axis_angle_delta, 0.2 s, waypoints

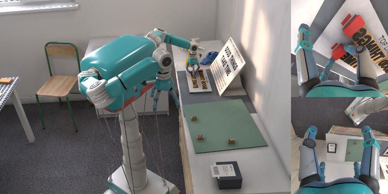R 446 -183 489, -1 0 -100, 0 100 0, 126, tips 0 -73 123, 72 0 123, 0 72 123, -72 0 123. L 36 730 42, 3 -5 -100, 81 59 0, 33, tips 0 23 123, 86 0 117, 0 -23 123, -85 0 117. Base. Camera 1110 -1042 1288, -55 60 -58, 77 63 -8

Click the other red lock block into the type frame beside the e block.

right position: 0.0 0.0 0.0; rotation: -0.39 -0.92 -0.11 0.3
left position: 0.0 0.0 -0.4; rotation: -0.19 -0.66 0.73 0.2; gripper: 1.8; thumb: 0.0 -1.2 -0.5; index: -0.6 0.0 0.3; middle: 0.0 1.7 -0.8; ring: 0.6 0.0 0.3
base: 0.0 0.0 0.0
